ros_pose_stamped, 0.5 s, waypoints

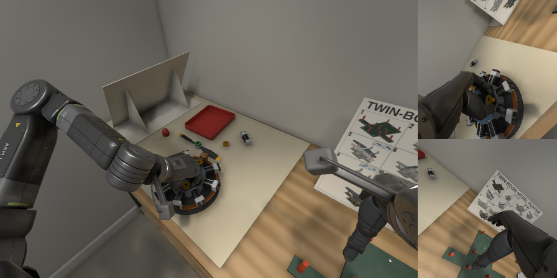R 528 -233 1074, 0 0 -100, 100 0 0, 96, tips 15 -12 123, 21 106 124, 4 106 125, -13 107 122, -28 104 102. L 443 125 938, 6 23 -97, -97 23 0, 22, tips 13 -27 124, 24 -64 126, 7 -64 125, -10 -40 58, -22 -40 52. Base. Camera 282 -156 1398, 51 53 -68, 67 -74 -8
right_pose: {position: {x: 0.5275, y: -0.2325, z: 1.0738}, orientation: {x: -0.707, y: -0.707, z: 0.000, w: 0.002}}
right_gripper: {position: 0.0960}
right_thumb: {thumb_x: 0.0149, thumb_y: -0.0120, thumb_z: 0.1231}
right_index: {index_x: 0.0211, index_y: 0.1056, index_z: 0.1242}
right_middle: {middle_x: 0.0039, middle_y: 0.1063, middle_z: 0.1253}
right_ring: {ring_x: -0.0125, ring_y: 0.1067, ring_z: 0.1216}
right_little: {little_x: -0.0282, little_y: 0.1044, little_z: 0.1022}
left_pose: {position: {x: 0.4431, y: 0.1254, z: 0.9378}, orientation: {x: -0.615, y: 0.780, z: 0.075, w: 0.095}}
left_gripper: {position: 0.0224}
left_thumb: {thumb_x: 0.0132, thumb_y: -0.0266, thumb_z: 0.1242}
left_index: {index_x: 0.0236, index_y: -0.0644, index_z: 0.1257}
left_middle: {middle_x: 0.0066, middle_y: -0.0636, middle_z: 0.1253}
left_ring: {ring_x: -0.0096, ring_y: -0.0403, ring_z: 0.0576}
left_little: {little_x: -0.0219, little_y: -0.0403, little_z: 0.0523}
base: {forward: 0.0000, left: 0.0000, turn_left: 0.000}

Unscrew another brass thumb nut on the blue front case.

right_pose: {position: {x: 0.5272, y: -0.2310, z: 1.0743}, orientation: {x: -0.707, y: -0.707, z: 0.000, w: 0.001}}
left_pose: {position: {x: 0.4415, y: 0.1276, z: 0.9370}, orientation: {x: -0.194, y: 0.974, z: 0.046, w: 0.104}}
left_gripper: {position: 0.0240}
left_thumb: {thumb_x: 0.0151, thumb_y: -0.0274, thumb_z: 0.1240}
left_index: {index_x: 0.0236, index_y: -0.0659, index_z: 0.1251}
left_ring: {ring_x: -0.0096, ring_y: -0.0403, ring_z: 0.0656}
left_little: {little_x: -0.0209, little_y: -0.0393, little_z: 0.0593}
